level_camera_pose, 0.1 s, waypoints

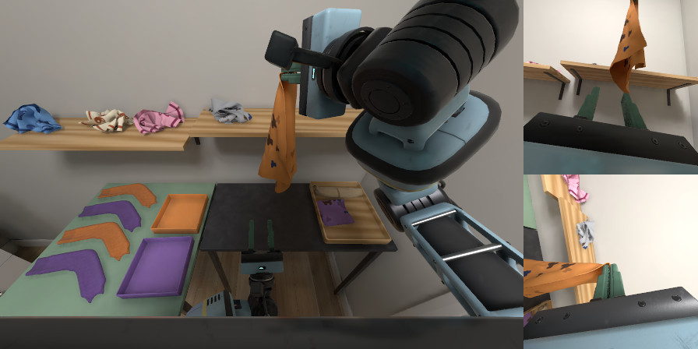R 48 73 348, -36 21 91, -6 -98 21, 2. L -2 438 273, -2 -60 80, 99 8 8, 40. Base. Head 0 42. Camera 680, 0 67 74, 100 0 0
R512518337464521591494402521002 L499609318498440580599508508040 B500500500 E500500

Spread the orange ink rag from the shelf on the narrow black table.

R508520338467518593496402517003 L502604319487432572597507523040 E500498
